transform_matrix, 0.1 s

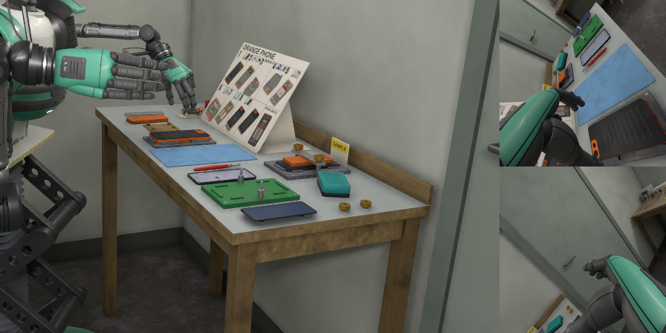R 394 -346 1167, 54 82 -20, 84 -54 9, 96, tips 15 -12 123, 21 106 124, 4 106 125, -13 107 122, -28 104 102. L 344 428 935, 24 17 -96, -67 74 -3, 90, tips 15 5 125, 24 -99 126, 6 -99 125, -10 -40 66, -22 -39 59. Camera 645 -1410 1354, -4 95 -31, 100 7 7
right matrix: 0.031 0.839 0.544 0.394 0.214 -0.537 0.816 -0.346 0.976 0.091 -0.196 1.167; gripper: 0.096; thumb: 0.015 -0.012 0.123; index: 0.021 0.106 0.124; middle: 0.004 0.106 0.125; ring: -0.013 0.107 0.122; little: -0.028 0.104 0.102
left matrix: -0.704 -0.669 0.240 0.344 -0.647 0.743 0.172 0.428 -0.293 -0.035 -0.955 0.935; gripper: 0.090; thumb: 0.015 0.005 0.125; index: 0.024 -0.099 0.126; middle: 0.006 -0.099 0.125; ring: -0.010 -0.040 0.066; little: -0.022 -0.039 0.059

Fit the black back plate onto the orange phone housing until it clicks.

right matrix: 0.031 0.840 0.542 0.394 0.214 -0.536 0.817 -0.346 0.976 0.091 -0.196 1.167
left matrix: -0.615 -0.713 0.338 0.344 -0.673 0.697 0.247 0.428 -0.412 -0.076 -0.908 0.957; index: 0.024 -0.099 0.125; middle: 0.006 -0.099 0.126
